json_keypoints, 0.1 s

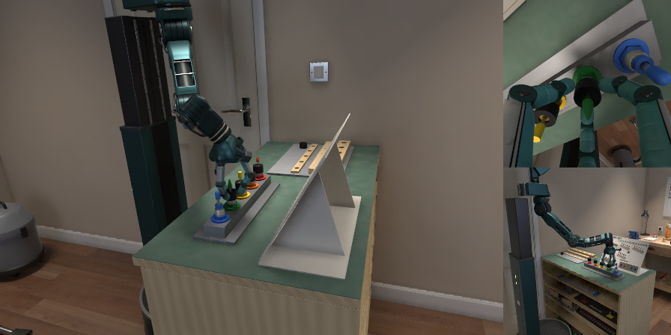R 456 -362 951, 0 0 -100, -85 -53 0, 37, tips 0 -27 152, 23 13 152, -23 14 152. Base. Camera 905 -1141 1332, -41 85 -33, 91 42 -7
{"arm": {"points": [456.0, -361.1, 1070.9, 479.8, -346.7, 950.7, 431.6, -376.5, 951.0], "thumb": [0.0, -26.6, 151.9], "index": [22.8, 13.2, 152.2], "middle": [-23.4, 13.5, 151.8]}, "base": [0.0, 0.0, 0.000]}

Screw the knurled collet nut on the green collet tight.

{"arm": {"points": [455.2, -361.9, 1070.7, 470.3, -336.5, 950.6, 439.9, -388.5, 950.9], "thumb": [0.0, -28.4, 151.9], "index": [24.5, 14.0, 152.2], "middle": [-24.4, 14.5, 151.8]}, "base": [-0.1, 0.0, -0.001]}
